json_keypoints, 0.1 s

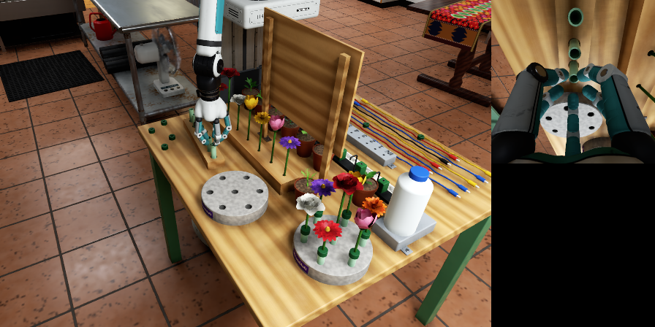R 365 -344 909, 1 1 -100, 86 51 1, 30, tips 0 -24 147, 22 -7 146, 13 18 146, -13 18 146, -22 -7 146. Base. Camera 1276 -750 1578, -68 40 -61, 50 87 1
{"arm": {"points": [364.6, -344.3, 1028.7, 343.6, -356.4, 908.5, 386.8, -330.9, 908.9], "thumb": [0.0, -23.7, 146.7], "index": [21.9, -7.4, 146.4], "middle": [13.4, 18.5, 146.4], "ring": [-13.4, 18.5, 146.4], "little": [-22.0, -7.2, 146.3]}, "base": [0.0, 0.0, 0.000]}

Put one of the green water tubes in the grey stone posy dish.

{"arm": {"points": [364.9, -344.7, 1025.7, 343.4, -356.7, 905.5, 387.3, -331.3, 905.8], "thumb": [0.0, -24.3, 147.2], "index": [22.2, -7.6, 146.5], "middle": [13.5, 18.8, 146.6], "ring": [-13.5, 18.8, 146.5], "little": [-22.3, -7.4, 146.5]}, "base": [-0.2, 0.0, 0.000]}
